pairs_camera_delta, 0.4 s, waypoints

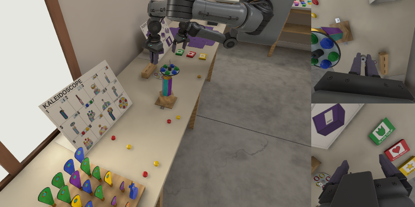R 182 -431 1500, -10 63 77, 84 -36 41, 94. L -9 -250 1121, 0 74 67, -72 -47 52, 17. Base. Camera 778, -1 -74 -67

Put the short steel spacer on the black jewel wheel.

R: position x=+0 y=+0 z=+0 | L: position x=+86 y=-17 z=-122 rotation rx=-0.3 ry=-4.2 rz=-4.4 grip=-16 | base forward=+0 left=+0 turn_left=+0.0
